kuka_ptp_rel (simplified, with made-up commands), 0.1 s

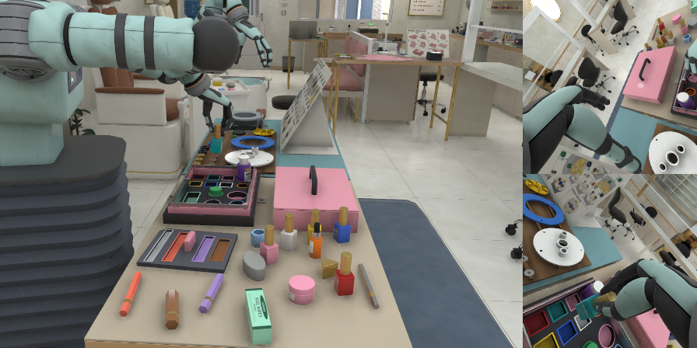R joints 90 30 -84 117 77 -97 135, 400 52 165, -4 10 -99, 99 15 -2, 11, tips 13 28 105, 18 51 105, 3 52 106. L joints 54 37 -3 102 112 -133 44, 516 205 309, 0 0 -100, -71 70 0, 81, tips 13 10 103, 18 -89 104, 3 -90 105. Torso joints 291. Base. Camera 268 -1072 466, 20 91 -35, 98 -21 2

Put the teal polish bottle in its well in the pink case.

R: PTP_REL {A1 -0.07, A2 -1.95, A3 -0.31, A4 -1.51, A5 -0.35, A6 -0.21, A7 0.53}
R: GRIP(0.0)
